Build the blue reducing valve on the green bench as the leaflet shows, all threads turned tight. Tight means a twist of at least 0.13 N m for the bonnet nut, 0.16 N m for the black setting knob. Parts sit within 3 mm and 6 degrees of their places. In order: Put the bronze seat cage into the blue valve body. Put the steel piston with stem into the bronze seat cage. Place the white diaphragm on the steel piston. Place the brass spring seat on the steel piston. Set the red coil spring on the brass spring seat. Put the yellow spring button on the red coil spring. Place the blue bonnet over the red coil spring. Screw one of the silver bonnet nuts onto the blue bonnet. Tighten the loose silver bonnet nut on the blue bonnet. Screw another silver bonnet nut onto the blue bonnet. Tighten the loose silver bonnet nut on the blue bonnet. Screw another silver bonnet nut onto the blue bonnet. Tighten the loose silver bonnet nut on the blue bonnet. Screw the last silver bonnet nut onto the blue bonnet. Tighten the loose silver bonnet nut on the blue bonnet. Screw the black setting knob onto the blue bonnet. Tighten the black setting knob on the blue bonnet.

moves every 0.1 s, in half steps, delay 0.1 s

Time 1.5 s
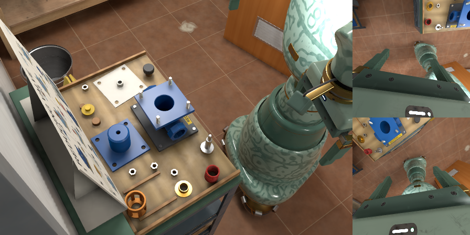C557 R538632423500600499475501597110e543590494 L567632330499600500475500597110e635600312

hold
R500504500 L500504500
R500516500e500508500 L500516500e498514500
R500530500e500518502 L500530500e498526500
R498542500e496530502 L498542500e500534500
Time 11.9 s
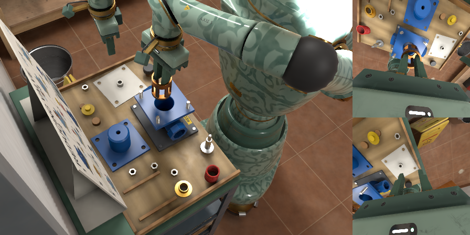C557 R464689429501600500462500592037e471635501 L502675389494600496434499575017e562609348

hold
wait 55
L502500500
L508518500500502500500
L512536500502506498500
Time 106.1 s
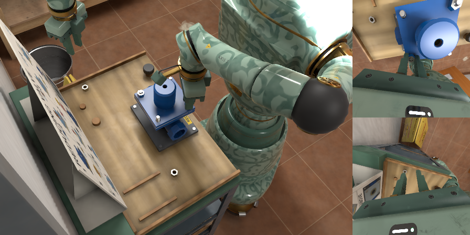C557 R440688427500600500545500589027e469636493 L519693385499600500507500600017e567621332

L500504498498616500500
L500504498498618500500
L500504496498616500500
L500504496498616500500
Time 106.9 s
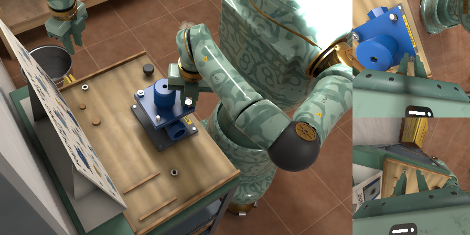C557 R441688427500600500545500589027e469636493 L520693386499600500596501473017e561643325

L496504496498618500500
L496504496498618500500
L496504496500616502500
L494504496500616502500e488560506
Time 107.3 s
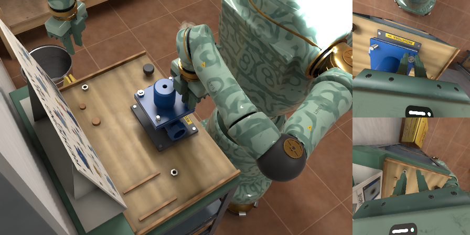C557 R441688427500600500545500589027e469637493 L520693385500600500540501408017e559653325

L494504496498618502500e490544506
L494504498498616502500e496520504
L494504498498618502500e498510502
L494504498498618502500e500506500
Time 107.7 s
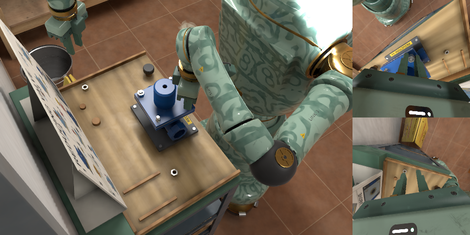C557 R441688427500600500545500589027e469637493 L520693385499600500444500417017e558659326

L494504498498608500500e500504500
L496504498498568500500
hold
L496504500500504502500
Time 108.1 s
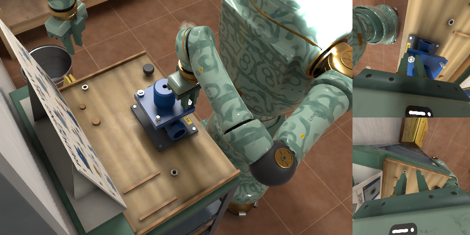C557 R441688427500600500545500589027e469636493 L520693385500600500416500446017e558659326

hold
hold
L496504500500500502511
hold
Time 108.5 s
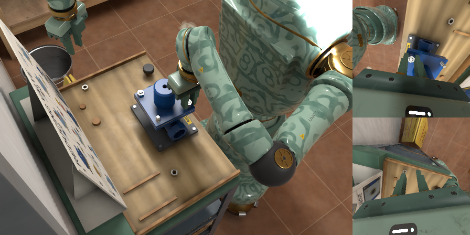C557 R441688427500600500545500589027e469636493 L519693385499600500416499446028e558660326

L498502500
hold
L502498500500492500500
L502496500500452500500
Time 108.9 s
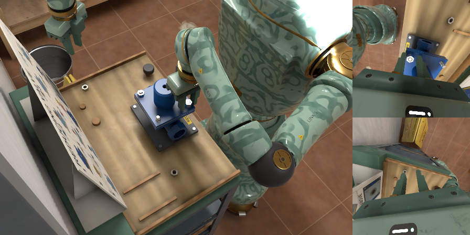C557 R440688427500600500545500589027e469636493 L519693385499600500420499440028e558660326

L500494500500410500500
L500494500500390500500
L502496500502386502500
L502498500502386502500
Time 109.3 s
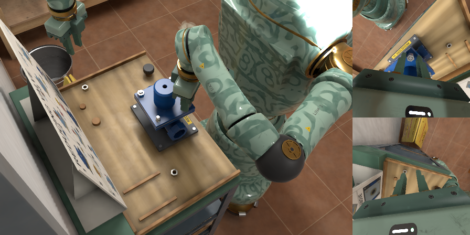C557 R440688427500600500545500589027e469636493 L519693385499600500480500402028e560649325

L502498500502386500500
L502498502500386500500
L502498502500388500500
L502498500502388500500
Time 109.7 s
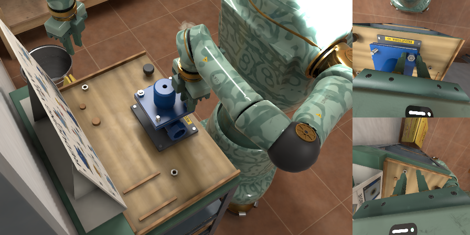C557 R440688427500600500545500589027e469636493 L519693385499600500570501429028e563637326

L500498500502386500500
L500498500500386500500
L502498502500388500500
L502498502500388500500
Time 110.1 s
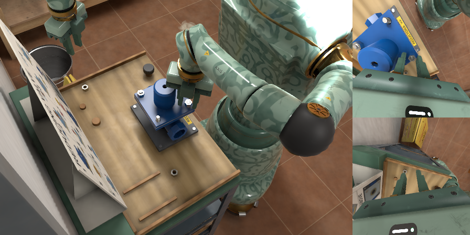C557 R440688427500600500545500589027e469636493 L519693385499600500600501508028e565626329

L502500500500388500500
L502498500502388502500
L502498502502386502500
L502498502500386500500
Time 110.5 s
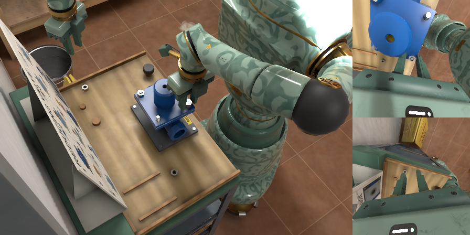C557 R440688427500600500545500589027e469636493 L519693385498600500567501574028e568616335

L502498502500386498500
L500498500502388500500e509466528
L500498500502388502500e506486512
L502500500500386500500e500500500
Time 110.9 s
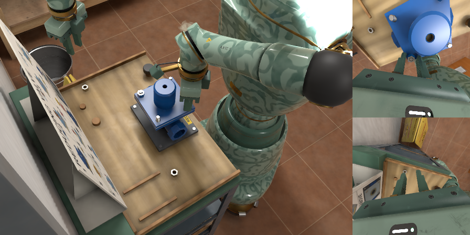C557 R440688427500600500545500589027e469637493 L519692385499600500475500597028e570608341

L502500500500386500500e500500500
L500500500502386500500e500500500
L502498500502394500473e500500500
L502498500500434500500
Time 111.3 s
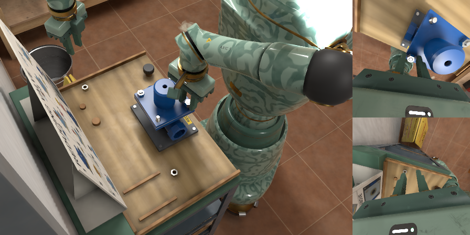C557 R440688427500600500545500589027e469636493 L519693385499600500413499550017e570608341

hold
hold
L500500502500508500500
L500500502500550500500
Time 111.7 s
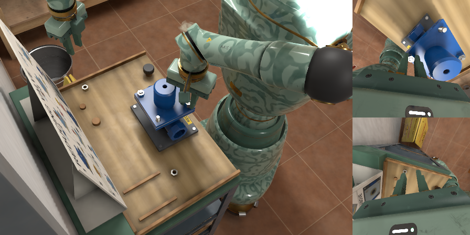C557 R440688427500600500545500589027e469636493 L519693385499600500412499548017e570608341

L500500502500596500500
L500500502500616500500
L500500500500616500500
L500500500500618500500
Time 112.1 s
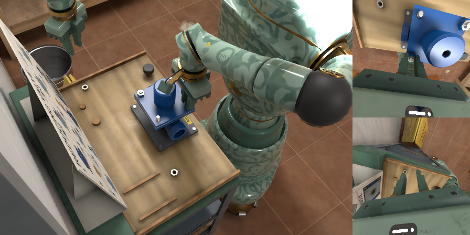C557 R440688427500600500545500589027e469636493 L519693385499600500473500596017e567618333

L500500500500618500500
L500500498498616500500
L500500498498616502500
L500500498500616500500
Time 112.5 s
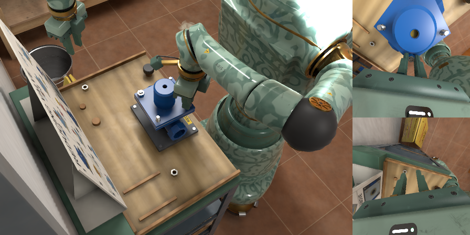C557 R440688427500600500545500589027e469636493 L519693385499600500558500581017e565629328

L500500496498616500500
L500500496498618502500
L498500496498616500500e488558488
L498500496498616500500
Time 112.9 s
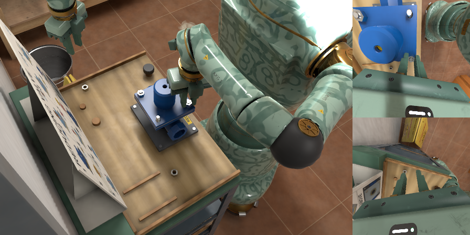C557 R440688427500600500545500589027e469636493 L520692386500600500600500495017e562641326

L498502496498616502500
L496502496498616502500
L496502496498616502500
L496502496498616502500e488556504
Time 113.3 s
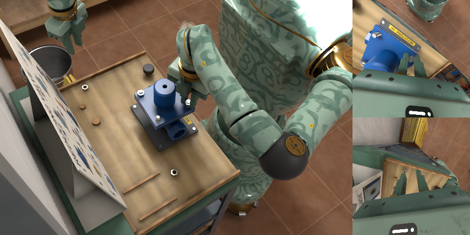C557 R441688427500600500545500589027e469636493 L520692386500600500567501426017e559651325

L494502496498616502500
L494502496498618502500e492534506
L494502496498616502500e498512502
L494502498498614502500e500500500
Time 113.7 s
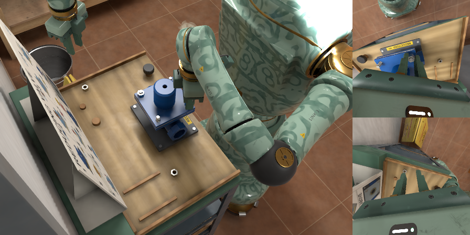C557 R441688427500600500545500589027e469636493 L520693385500600500484500401017e558659326

L494502498498616502500e500498500
L494502498498616500500e498504500
L494502498498618500500e498504502
L494502500498618502500
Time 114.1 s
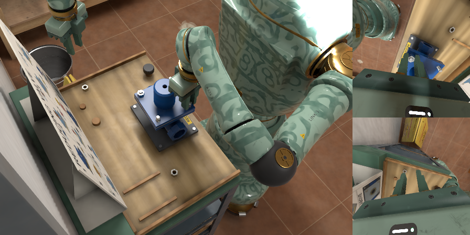C557 R441688427500600500545500589027e469637493 L520693385500600500413500450017e558659326

L496502500498608502511
L496502500500568502500
L498502502500522500500
hold
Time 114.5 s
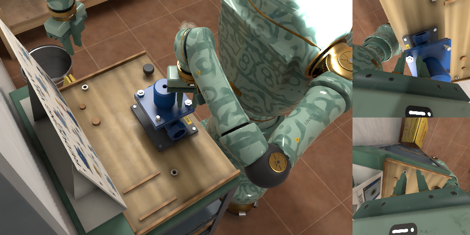C557 R440689427500600500545500589027e469637493 L519693385499600500400499501028e556664327

hold
hold
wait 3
L504498502
hold
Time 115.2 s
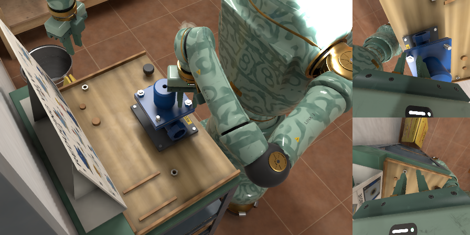C557 R440688427500600500545500589027e469636493 L519693385499600500400499500028e556663327

L502500500
hold
hold
L502498500500454500500
L504498500502408500500
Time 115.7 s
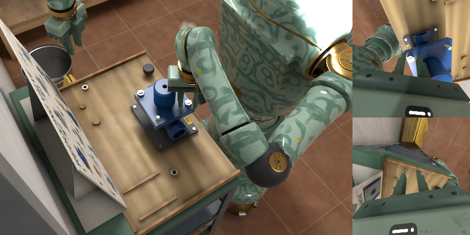C557 R440688427500600500545500589027e469636493 L519693385499600500400499495028e557662327

L502498500502394502500
L502498502500392502500
L502498500500390500500
L502498500502390500500
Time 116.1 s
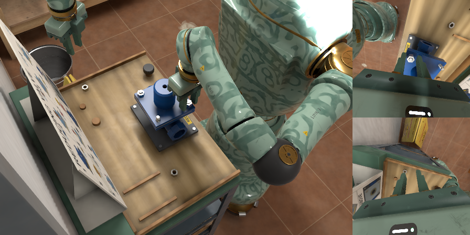C557 R440688427500600500545500589027e469636493 L520693385499600500435499424028e560651325

L502498500502392502500
L500498500500392502500
L500498502500392500500
L502498502502394500500
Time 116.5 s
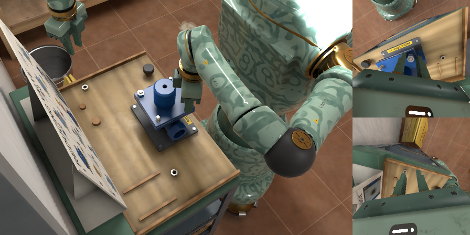C557 R440688427500600500545500589027e469636493 L520693385499600500514500401028e562640326

L502498500502392502500
L502498500500392500500
L502498500500392500500
L500498502502392500500
